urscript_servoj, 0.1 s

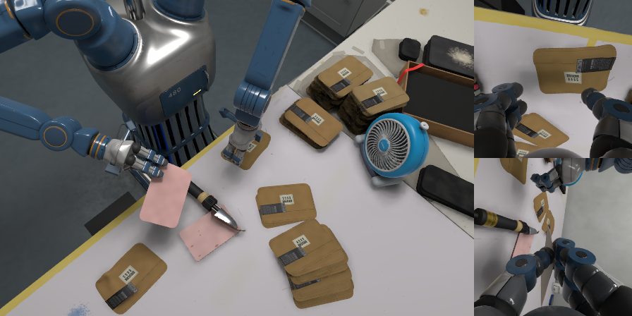R joints 111 74 68 140 15 -2 -126, 380 -249 934, 80 51 -30, 29 11 95, 0, tips 0 -9 117, 15 8 120, -15 9 120. L joints -1 61 23 101 -63 45 -9, 451 -6 843, 0 -1 -100, -21 98 -1, 76, tips 0 50 116, 15 -49 117, -15 -49 118. Torso joints 200. Camera 705 -346 1626, -27 34 -90, 69 72 6
servoj([1.9329, 1.2901, 1.1816, 2.4425, 0.2623, -0.0406, -2.1929]) # right
rq_move(255) # right
set_thumb([0.000, -0.009, 0.117]) # right
set_index([0.015, 0.008, 0.120]) # right
set_middle([-0.015, 0.009, 0.120]) # right
servoj([-0.0164, 1.0682, 0.4055, 1.7668, -1.0933, 0.7891, -0.1606]) # left
rq_move(87) # left
set_thumb([0.000, 0.050, 0.116]) # left
set_index([0.015, -0.049, 0.117]) # left
set_middle([-0.015, -0.049, 0.118]) # left
set_torso([0.200])

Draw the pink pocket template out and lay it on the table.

servoj([1.9314, 1.3117, 1.2481, 2.4109, 0.3270, -0.1711, -2.1848]) # right
set_thumb([0.000, 0.002, 0.110]) # right
set_index([0.015, 0.001, 0.116]) # right
set_middle([-0.015, 0.001, 0.116]) # right
servoj([-0.0151, 1.0721, 0.4034, 1.7671, -1.0962, 0.7844, -0.1601]) # left
set_torso([0.202])
